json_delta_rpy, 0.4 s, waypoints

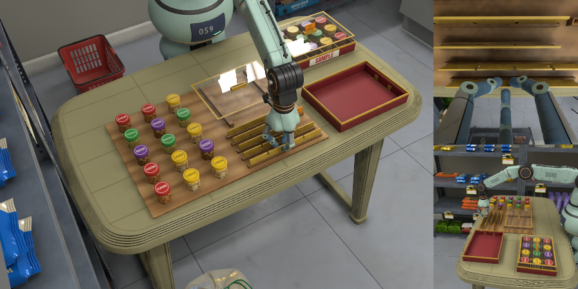R 664 -73 47, -1 0 -100, 51 86 0, 15, tips 0 -16 146, 14 8 146, -14 8 146. Base. Camera 1420 -624 1048, -62 28 -73, 47 88 -6

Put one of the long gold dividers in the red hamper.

{"arm": {"position": {"x": 0.0, "y": 0.0, "z": -9.0}, "rotation": {"roll": 0.0, "pitch": -0.1, "yaw": 0.0}, "grip": 0.08, "thumb": {"thumb_x": 0.0, "thumb_y": 4.0, "thumb_z": 0.0}, "index": {"index_x": -3.0, "index_y": -2.0, "index_z": 0.0}, "middle": {"middle_x": 3.0, "middle_y": -2.0, "middle_z": 0.0}}}
